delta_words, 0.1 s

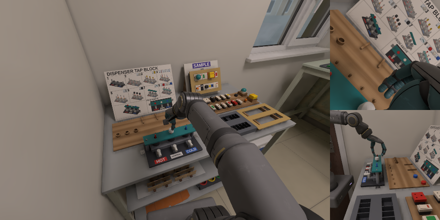R 26 405 408, 0 100 0, -36 0 93, 32, tips 13 17 105, 18 61 106, 3 61 106. Camera 537, 0 62 79, 100 0 0

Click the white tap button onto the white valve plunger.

R left 3 down 3 away 15 tipaway 0 open 1t500500500i500500500m500500500
